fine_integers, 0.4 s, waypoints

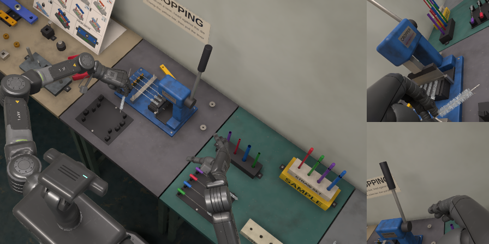R 444 -124 387, 17 82 -55, 98 -17 5, 96, tips 15 -12 123, 21 106 124, 4 106 125, -13 107 122, -28 104 102. L 547 336 101, 18 -20 -96, -47 84 -26, 0, tips 15 -39 125, 24 -53 125, 6 -53 126, -10 -40 63, -21 -39 57. Base. Camera -132 -425 1799, 38 26 -89, 63 -78 5
44438,-12417,38740,-17732,-15364,-10098,9600,1495,-1203,12307,2111,10564,12424,395,10632,12533,-1254,10667,12163,-2814,10436,10223,54736,33565,10120,-7601,28972,-3670,0,1521,-3894,12498,2435,-5312,12517,630,-5267,12595,-964,-4010,6290,-2133,-3925,5680,0,0,0

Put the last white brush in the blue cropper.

44439,-12428,38735,-17730,-15371,-10112,9600,1492,-1200,12307,2112,10562,12425,393,10631,12533,-1256,10666,12164,-2815,10434,10224,57071,31793,9539,-13716,24650,-5464,0,1529,-4319,12385,2385,-5205,12534,609,-5015,12486,-970,-4022,6282,-2092,-3922,5712,2,-2,0
